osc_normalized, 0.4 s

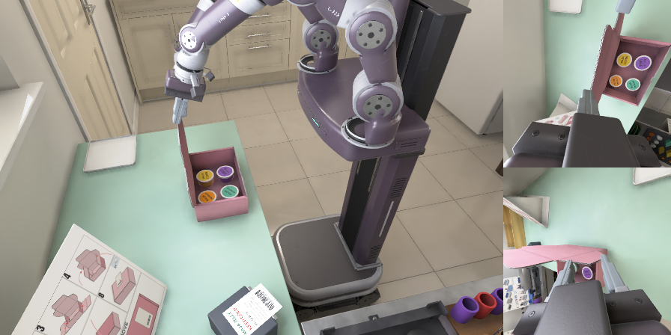R 530 -176 209, 24 59 -77, 20 -81 -56, 50. L 530 14 319, 37 0 -93, -93 0 -37, 0. Base. Camera 469 799 833, -12 -72 -68, -98 20 -3

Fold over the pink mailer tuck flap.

[-0.005, 0.003, 0.005, 0.001, -0.007, 0.006, -0.07, -0.007, 0.002, 0.003, 0.000, 0.000, 0.000, 1.00, 0.000, 0.000, 0.000]
